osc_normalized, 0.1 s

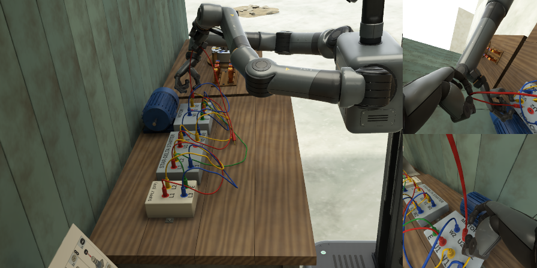R 668 -282 131, -28 41 -87, 91 41 -9, 13, tips 17 26 108, 26 67 109, 6 44 75, -13 41 66. L 627 -264 321, 54 -18 -82, 7 98 -17, 0, tips 18 -37 108, 24 -53 110, 6 -45 64, -14 -43 57. Base. Camera 361 1353 814, 15 -87 -47, -99 -12 -10

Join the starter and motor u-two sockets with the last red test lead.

[-0.001, 0.004, -0.004, 0.000, 0.000, 0.000, 0.73, 0.000, 0.000, 0.000, 0.000, 0.000, 0.000, 0.000, 0.000, 0.000, 0.000, 0.000, 0.000, 0.000, 0.000, 0.000, 0.000, 0.000, 0.000, 0.99, 0.000, 0.000, 0.000, 0.000, 0.000, 0.000, 0.000, 0.000, 0.000, 0.000, 0.000, 0.000, 0.000, 0.000, 0.000]
